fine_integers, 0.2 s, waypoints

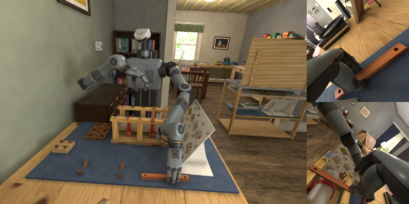R 430 30 1075, 6 27 -96, 5 96 27, 37, tips 16 20 124, 26 73 125, 6 73 125, -15 73 121. L 774 227 748, -1 0 -100, -100 -4 1, 21, tips 17 -26 125, 25 -64 125, 6 -63 126, -14 -62 122. Base. Camera 1332 159 1322, -94 -5 -34, -7 100 5
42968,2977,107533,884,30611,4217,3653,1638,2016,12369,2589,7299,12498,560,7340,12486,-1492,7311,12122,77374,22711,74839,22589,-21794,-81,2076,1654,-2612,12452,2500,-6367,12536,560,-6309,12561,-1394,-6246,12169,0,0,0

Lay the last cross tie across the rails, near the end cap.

47967,-5634,107262,2714,29263,8129,3642,1612,1901,12361,2616,7326,12498,560,7345,12482,-1519,7358,12118,77236,22188,77185,22525,-21903,36,358,2060,-6004,11089,2394,-4644,11843,560,-5389,12109,-1391,-5760,11961,3,-1,-4
